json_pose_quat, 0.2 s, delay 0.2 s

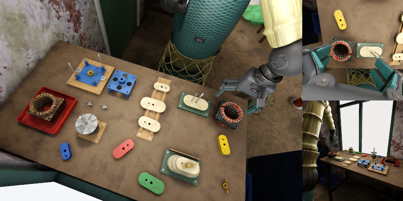R 632 161 169, 0 -1 -100, -25 -97 1, 112. Camera 979 -91 642, -44 -7 -89, -32 94 9
{"arm": {"position": [0.632, 0.161, 0.169], "rotation": [0.006, 0.992, -0.127, 0.001], "gripper": 0.112}}

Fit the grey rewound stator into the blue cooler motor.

{"arm": {"position": [0.611, 0.224, 0.165], "rotation": [0.000, 0.998, -0.070, -0.002]}}
